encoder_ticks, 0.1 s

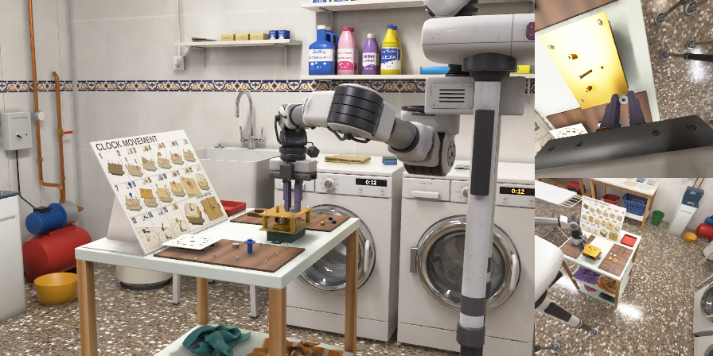R joints -80 107 82 136 73 83 -142, 560 49 91, 0 0 -100, -100 9 0, 15. Torso joints 622. Base. Camera 53 1456 403, 37 -91 -16, -93 -38 0
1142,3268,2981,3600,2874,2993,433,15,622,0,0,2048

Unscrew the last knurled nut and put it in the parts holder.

1149,3224,2965,3597,2893,3035,695,0,623,0,0,2048
